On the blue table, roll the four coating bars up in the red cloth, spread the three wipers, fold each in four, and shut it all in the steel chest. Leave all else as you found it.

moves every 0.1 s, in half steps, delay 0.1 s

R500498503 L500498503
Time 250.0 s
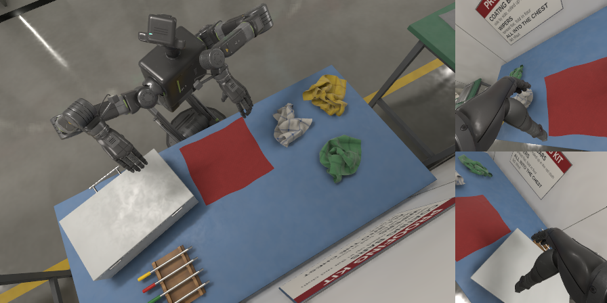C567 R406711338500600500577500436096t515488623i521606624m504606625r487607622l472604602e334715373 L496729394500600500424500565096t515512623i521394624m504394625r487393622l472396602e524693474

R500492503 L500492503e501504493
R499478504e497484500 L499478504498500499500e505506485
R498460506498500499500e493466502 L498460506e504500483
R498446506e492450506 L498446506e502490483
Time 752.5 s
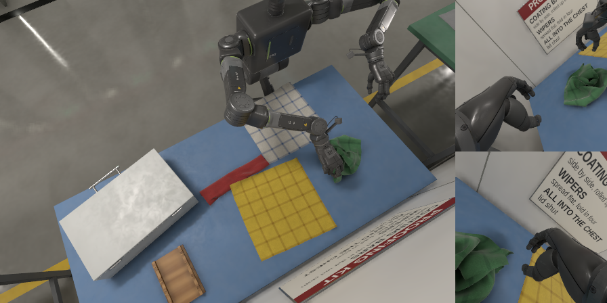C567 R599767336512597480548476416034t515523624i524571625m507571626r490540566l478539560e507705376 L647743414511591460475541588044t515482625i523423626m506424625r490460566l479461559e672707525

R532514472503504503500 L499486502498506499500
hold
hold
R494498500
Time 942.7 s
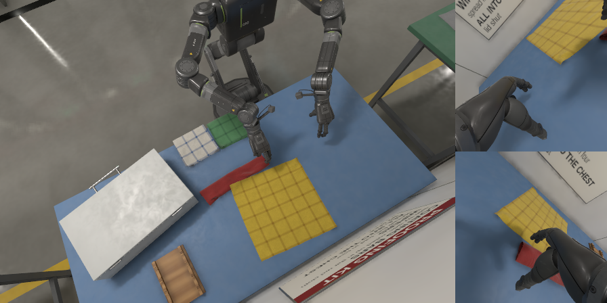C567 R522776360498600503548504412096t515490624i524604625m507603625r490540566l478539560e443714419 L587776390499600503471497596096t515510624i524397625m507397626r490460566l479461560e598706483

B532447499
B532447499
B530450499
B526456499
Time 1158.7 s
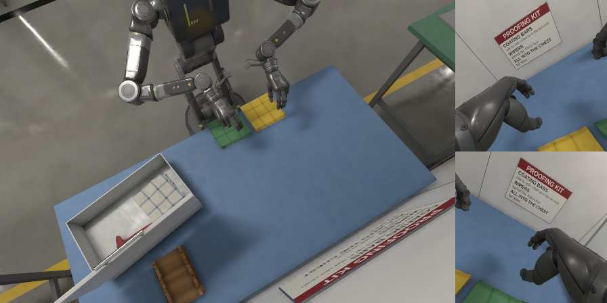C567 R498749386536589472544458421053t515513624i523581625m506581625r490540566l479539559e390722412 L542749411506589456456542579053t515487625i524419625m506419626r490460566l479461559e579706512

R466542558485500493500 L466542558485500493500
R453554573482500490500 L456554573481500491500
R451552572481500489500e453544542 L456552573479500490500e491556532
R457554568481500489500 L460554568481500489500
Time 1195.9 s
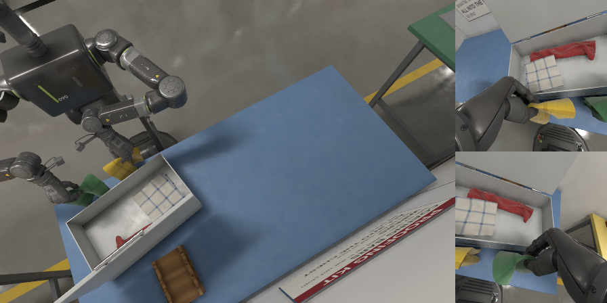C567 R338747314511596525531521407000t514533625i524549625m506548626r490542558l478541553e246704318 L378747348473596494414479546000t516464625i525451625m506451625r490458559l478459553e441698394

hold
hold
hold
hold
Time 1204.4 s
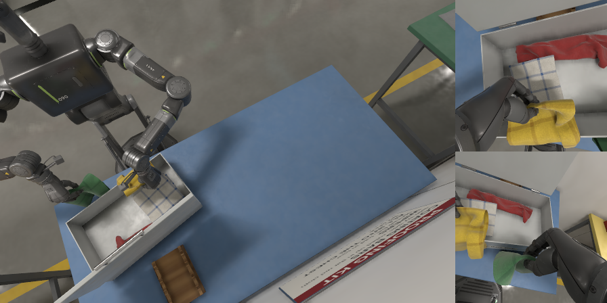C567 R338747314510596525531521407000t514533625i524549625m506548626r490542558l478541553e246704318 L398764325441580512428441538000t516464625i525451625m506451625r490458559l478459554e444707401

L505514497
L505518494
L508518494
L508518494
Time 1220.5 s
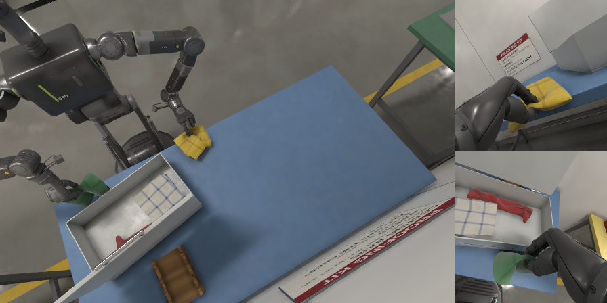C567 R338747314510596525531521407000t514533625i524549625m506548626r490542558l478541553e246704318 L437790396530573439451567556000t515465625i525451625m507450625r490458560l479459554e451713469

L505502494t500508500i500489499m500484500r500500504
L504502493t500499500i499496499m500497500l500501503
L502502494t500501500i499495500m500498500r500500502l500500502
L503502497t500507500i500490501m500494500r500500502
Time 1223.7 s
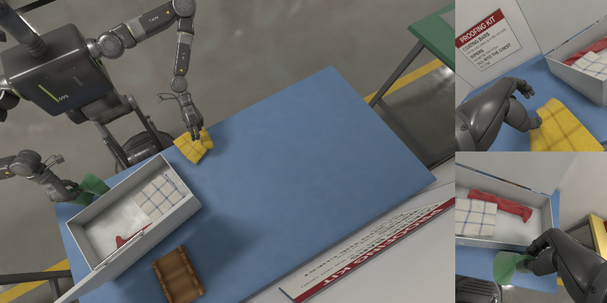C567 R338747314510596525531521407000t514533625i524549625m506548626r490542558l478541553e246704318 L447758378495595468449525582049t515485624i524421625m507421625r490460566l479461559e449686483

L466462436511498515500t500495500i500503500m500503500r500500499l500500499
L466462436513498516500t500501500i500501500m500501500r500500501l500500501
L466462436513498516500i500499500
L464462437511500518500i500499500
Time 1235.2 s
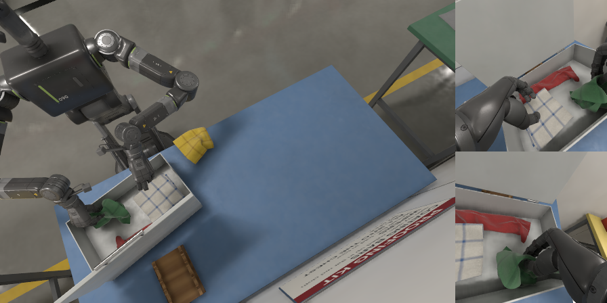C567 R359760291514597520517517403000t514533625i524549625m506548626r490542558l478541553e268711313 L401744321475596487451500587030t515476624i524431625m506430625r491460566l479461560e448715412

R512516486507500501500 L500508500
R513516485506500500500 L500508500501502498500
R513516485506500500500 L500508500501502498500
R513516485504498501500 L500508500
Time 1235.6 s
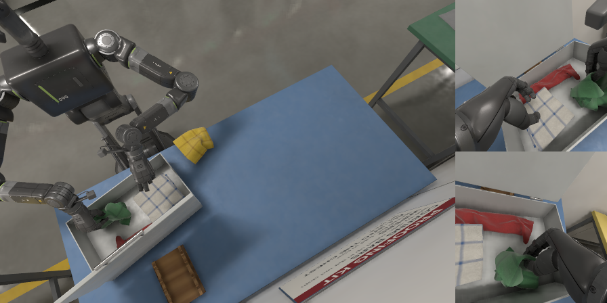C567 R362764288514596524517522404000t514533625i524549625m506548626r490542558l478541553e272712313 L402747321477597488453500588030t515476624i524431625m506430625r491460566l479461560e447715412

R510516485504498501500 L503508500500502500500
R512516486504498501500 L502508501500502500500
R513516485504498501500 L502508501501502498500
R513516485504498501500 L500508500500502497500
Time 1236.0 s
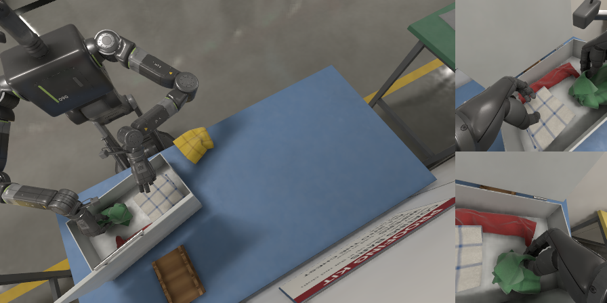C567 R364768284512595528518526405000t514533625i524549625m506548626r490542558l478541553e276714313 L402749320477597489454499589030t515476624i524431625m506430625r491460566l479461560e447716412

R513516485507498501500 L500506500
R513516485507498501500 L500506500500502500500
R513514485504498501500 L500506500500502500500
R512514486503498500500e524498500 L501508498501502498500
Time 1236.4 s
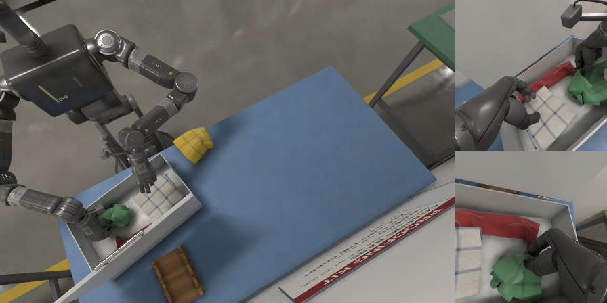C567 R367772281511594533520530407000t514533625i524549625m506548626r490542558l478541553e282715314 L402751320478597489456500590030t515476624i524431625m506430625r491460566l479461560e447717412

R512514486503496500500 L501508498
R510516485502496501500 L500506500500502497500
R512516486502496501500 L500506500
R512516486502496501500 L500506500501502498500
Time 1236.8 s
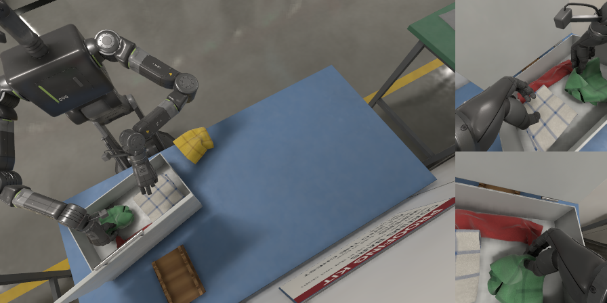C567 R370775278509593535522532408000t514533625i524549625m506548626r490542558l478541553e286715314 L403753319479597490457500590030t515476624i524431625m506430625r491460566l479461560e447717412

R512514486501494498500 L501508498501500498500
R513514485501494498500 L500508500501500496500
R512514486502496501500 L500506500
R507508492 L500502500
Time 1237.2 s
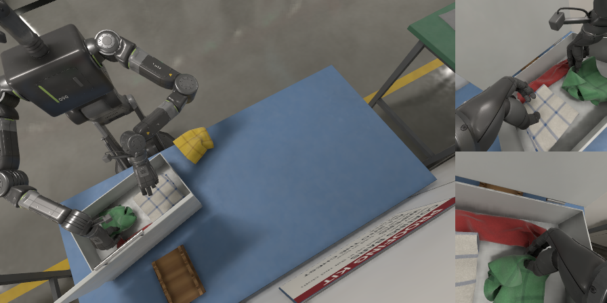C567 R372779275508593537526534409000t514533625i524549625m506548626r490542558l478541553e292716315 L403755319481598491457500590030t515476624i524431625m506430625r491460566l479461560e446718411

hold
hold
L497498503500502500500
R499498502
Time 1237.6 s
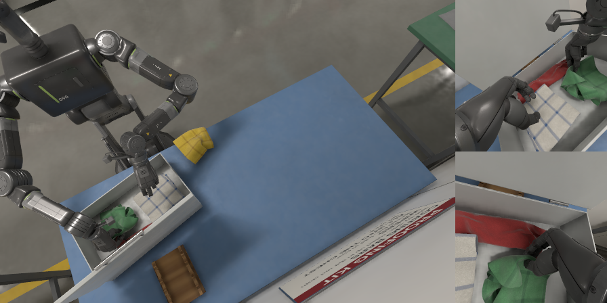C567 R373780274507593537526534410000t514533625i524549625m506548626r490542558l478541553e293716315 L403755319481598491457500590030t515476624i524431625m506430625r491460566l479461560e446718411

hold
R499498502501500498500 L487500494499500504500t500495500i500505500m500505500
R500498500507500498500 L465504483496500510500
R498498499511502496500 L446508474494500516500t500495500i500505500m500505500
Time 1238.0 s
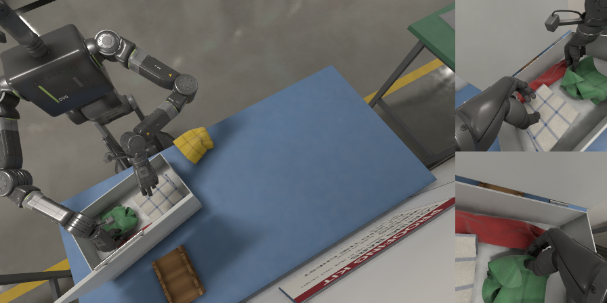C567 R373780274508592538526535410000t514533625i524549625m506548626r490542558l478541553e293716315 L402755318479597491458499591025t515473624i524433625m506433625r491460566l479461560e445719410

R498496499511504496500 L440510472493502518500t500496500i500505500m500505500e477520475
R498496499511504496500 L440510472491502519500t500496500i500504500m500504500e477518478
R498498499511502496500 L443510474491502519500t500499500i500501500m500501500
R498498499511502496500 L448512474493500518500t500495499i500503499m500503499r500500498l500500498
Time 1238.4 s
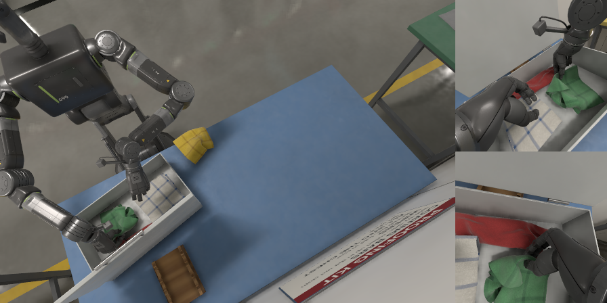C567 R373780273511589545525542413000t514533625i524549625m506548626r490542558l478541553e295716316 L389758312467593487459499591014t515468624i524439625m506439625r491460566l479461560e440723405

R497498500510502498500 L454514474495500515500t500496500i500505500m500505500r499500500l500500499
R500496500508502499500 L456516475497502513500i500504500
R500496500508502499500 L458518475494502513500i500501500m500500501r500500501l500500501
R500496500510502498500 L460520476494502513500t500496499i499502499m500502499l501500500
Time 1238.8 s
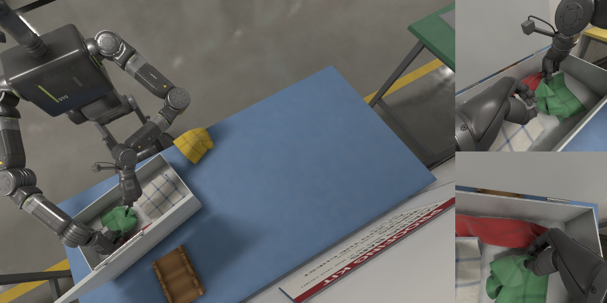C567 R373779273512585551524547415000t514533625i524549625m506548626r490542558l478541553e298716316 L379761306457589484460497592006t515464624i524443625m506443625r490460565l478461559e434728401

R497496500508502497500 L463520476495502512500t500499500i500501500m500501500l501500500
R499496502508502497500 L463518476495502512500t500498499m500502499
R497498500508504499500 L461520474497502513500t500496499i500501500m500502499r500499498l500500498
R500498500508502499500 L469514481496502510500t500500501i500500501m500500501r500500501l500500501
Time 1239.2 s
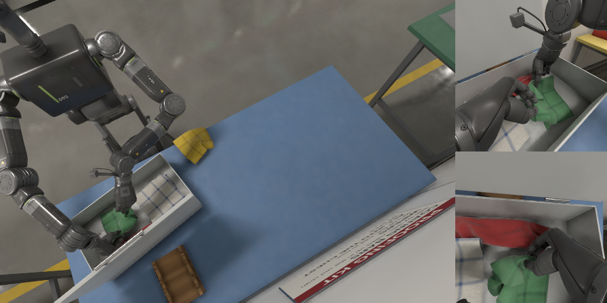C567 R373779273515581556524552418000t514533625i524549625m506548626r490542558l478541553e300715317 L371765300449584482462497592003t515462624i524444625m506444625r490460566l479461559e428733398

L485506493t500499500i500501500m500501500r499500500l500500501
Lt500502501i500499500m500499501r500500501
Li500500499m500499500
Li500499500
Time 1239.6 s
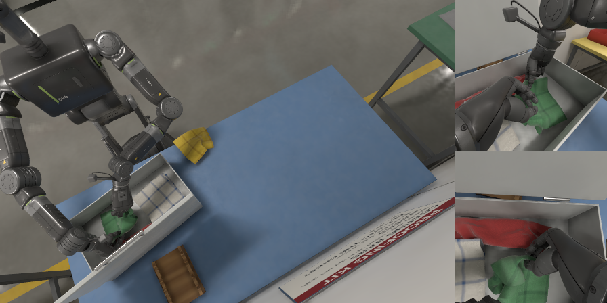C567 R373779273515579559524555420000t514533625i524549625m506548626r490542558l478541553e302715317 L368767298446582482463496593002t515461624i524444625m506444625r490460566l479461560e427734398

hold
hold
L487508491503500500500
L474520481504500498500e475498471
L467526477505500497500
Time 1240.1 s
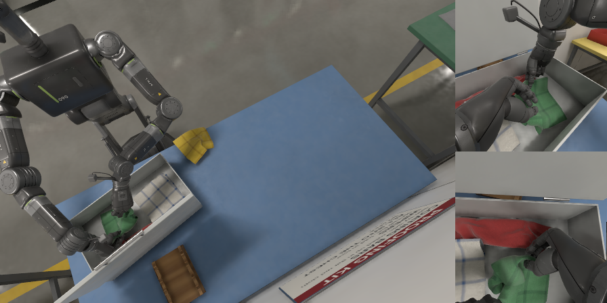C567 R373779273515580559524555420000t514533625i524549625m506548626r490542558l478541553e302715317 L367768297446582483463495593004t515462625i524443625m506444625r490460566l479461560e424734395

L470524477505500497500
L471524478507500498500
R499496504 L476526479505500497500
L483530483
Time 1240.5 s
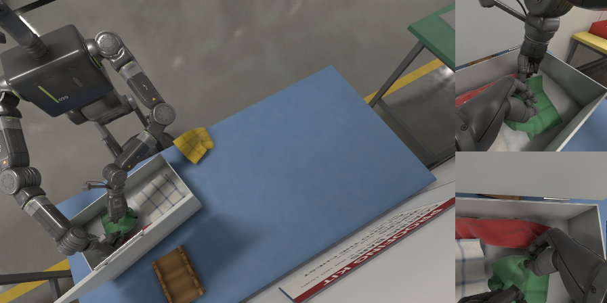C567 R373779273515580559524555420000t514533625i524549625m506548626r490542558l478541553e302715317 L361774292448584487463492592004t515462625i524443625m506444625r490460566l479461560e417734389

L489530488
L494532495
L498532496
L500530497
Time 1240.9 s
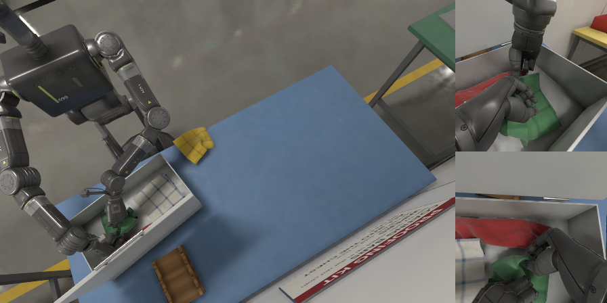C567 R373779273515580559524555420000t514533625i524549625m506548626r490542558l478541553e301715317 L358781289448585487463491592004t515462625i524443625m506444625r490460566l479461560e413736388

L503522497
L508514499
L513506500
L519502503
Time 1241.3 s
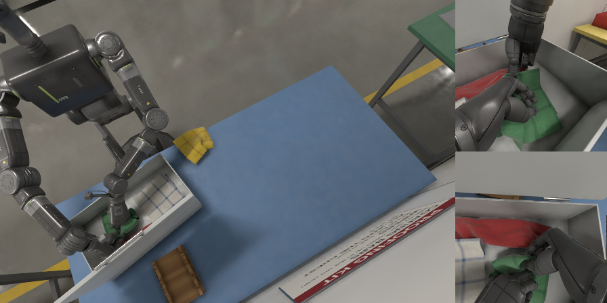C567 R373779273515580559524555420000t514533625i524549625m506548626r490542558l478541553e301715317 L359786288449585487463491592004t515462625i524443625m506444625r490460566l479461560e412737388

L520496504
L520494504
L520492504
L519490503e514488502
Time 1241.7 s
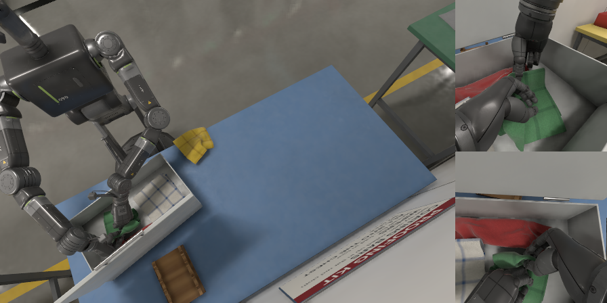C567 R373779273515580559524555420000t514533625i524549625m506548626r490542558l478541553e301715317 L363785288449585487463492592004t515462625i524443625m506444625r490460566l479461560e414737389

L520488504
L520488504
L519488506
L517486504
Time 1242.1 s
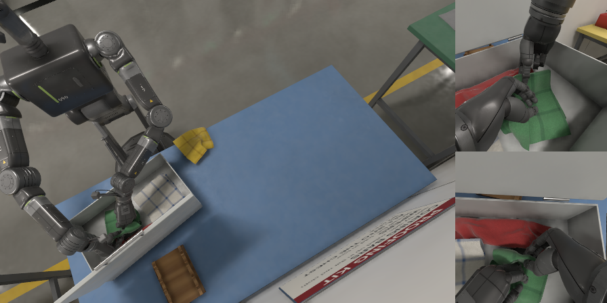C567 R373779273515580559524555420000t514533625i524549625m506548626r490542558l478541553e301715317 L367784289448585487463492592004t515462625i524443625m506444625r490460566l479461560e417735390

L519488506
L519488506
L516488506
L510490504
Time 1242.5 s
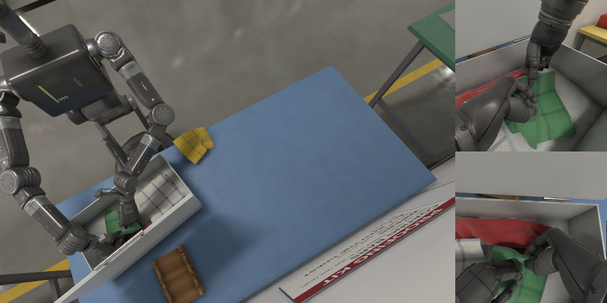C567 R373779273515580559524555420000t514533625i524549625m506548626r490542558l478541553e301715317 L371781289448585487463492592004t515462625i524443625m506444625r490460566l479461560e420734391

hold
hold
hold
L506494502
L511490502
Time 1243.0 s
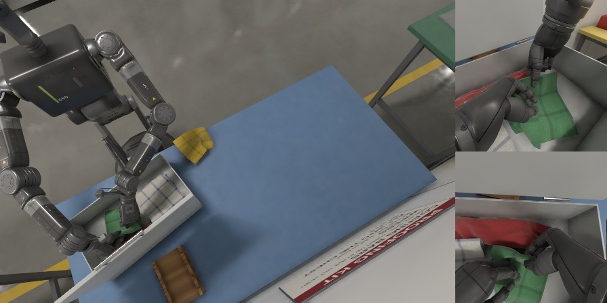C567 R373779273515580559524555420000t514533625i524549625m506548626r490542558l478541553e301715317 L372781289448585487463491592004t515462625i524443625m506444625r490460566l479461560e420733391

L516488503
L515488505
L513486503
L513484503t500503500i500498500m500497500
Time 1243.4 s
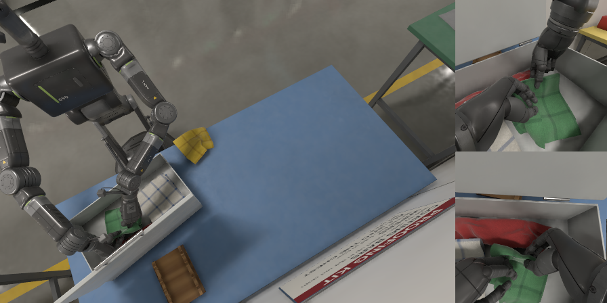C567 R373779273515580559524555420000t514533625i524549625m506548626r490542558l478541553e301715317 L375779290448585487463492592004t515462625i524443625m506444625r490460566l479461560e422732392

L510482506500496500500t500505500i500495500m500495500
L508478509500492500500i500496500
L504476511500490500500
L504476514500490500500
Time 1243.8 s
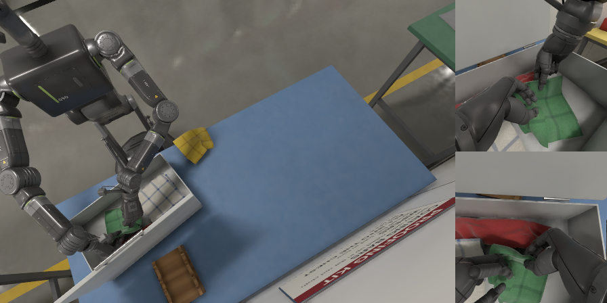C567 R373779273515580559524555420000t514533625i524549625m506548626r490542558l478541553e301715317 L377775290449585485459492591013t515467625i524439625m506439625r490460566l479461560e424732393

L505474512500490500500
L506474511500490500500t500503500i500498500m500498500
L509476508502492501500t500508500i500492500m500492500
L513480506502492501500t500513500i500487500m500487500e510488501
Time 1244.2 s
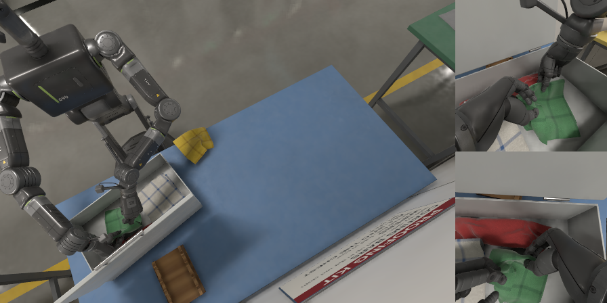C567 R373779273515580559524555420000t514533625i524549625m506548626r490542558l478541553e301715317 L378770292450585482453491588016t515469624i524438625m506437625r490460566l479461560e426731395

L517482504501492498500t500514500i500486500m500486500
L519484503501492498500t500510500
L519482503501494498500i500495500
L519482503501494498500
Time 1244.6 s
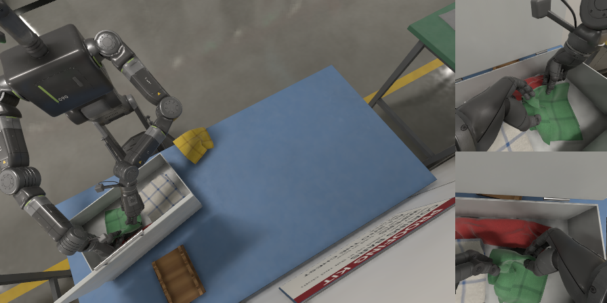C567 R373779273515580559524555420000t514533625i524549625m506548626r490542558l478541553e302715317 L382767293451585480448491585046t515483625i524423625m506422625r490460566l479461560e428729395

L519482503501492498500
L519484503503492500500
L519482503503492500500
L519482503501494498500
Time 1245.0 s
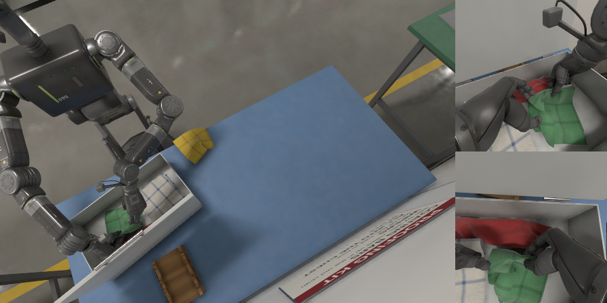C567 R373779273515580559524555420000t514533625i524549625m506548626r490542558l478541553e302715317 L386764293453586479444490582048t515484625i524422625m506422625r490460566l479461560e429728395

L511488502501496498500
hold
hold
L498512496497498497500t500502500i500498500m500498500
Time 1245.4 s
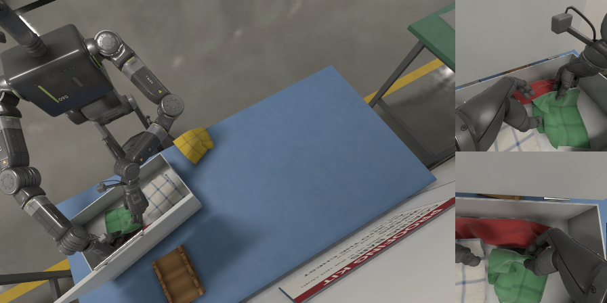C567 R373779273515580559524555420000t514533625i524549625m506548626r490542558l478541553e302715317 L388763293454586478442489580048t515484625i524422625m506422625r490460566l479461560e430727395

L498526487497494495500t500503500i500497500m500497500
L497536482498494493500t500503500
L499534480497494492500
L497534485495494493500
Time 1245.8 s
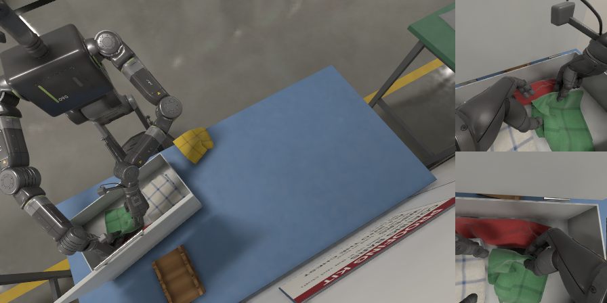C567 R373779273515580559524555420000t514533625i524549625m506548626r490542558l478541553e302715317 L388768289458587476439492579053t515487625i524419625m506419625r490460566l479461560e426729393

L498532487497494495500
L499526492497496495500
L500524494e490506494
L498522499497500497500e494506498
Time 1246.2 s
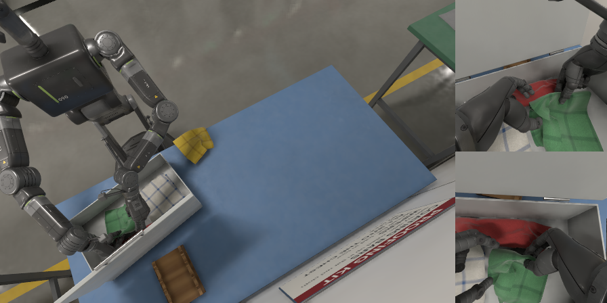C567 R373779273515580559524555420000t514533625i524549625m506548626r490542558l478541553e301715317 L388775286462588472436497577054t515488625i524419625m506419625r490460566l479461560e423732392

L498520499497500497500e493508499
L499520502497500497500e492510501
L499520502e493508502
L499510502
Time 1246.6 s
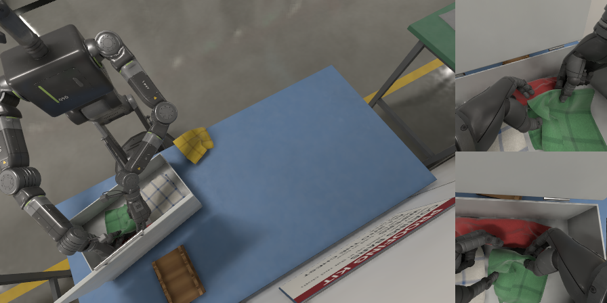C567 R373779273515580559524555420000t514533625i524549625m506548626r490542558l478541553e301715317 L388780286464589471436499577054t515488625i524419625m506419625r490460566l479461560e421734392

hold
L500498503498500499500
hold
hold
